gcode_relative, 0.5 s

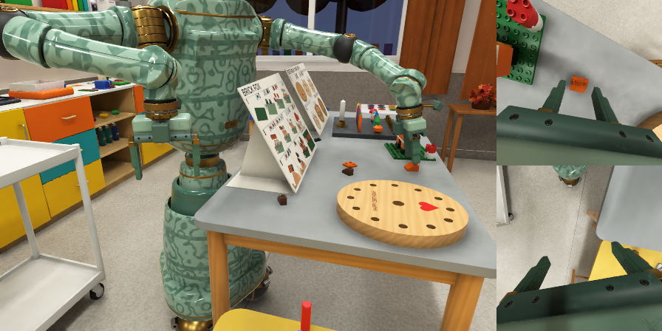R 334 -388 851, -1 0 -100, 68 74 0, 110. L 658 247 784, 17 12 -98, 57 -82 0, 47. Base. Camera 896 -775 1110, -61 71 -35, 76 65 -1

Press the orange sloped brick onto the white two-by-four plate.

T2 G91 G1 X-0.3 Y0.0 Z-23.3 A0.0 B0.0 C-0.8 S47.3
